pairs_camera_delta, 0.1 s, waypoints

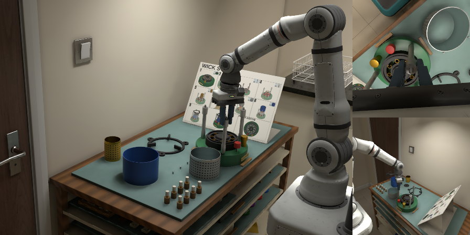R 185 14 1688, -5 93 37, -91 11 -40, 21. Base. Camera 815, 5 -93 -36

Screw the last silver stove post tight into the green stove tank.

rotation rx=+0.1 ry=+0.0 rz=+0.0 grip=-9
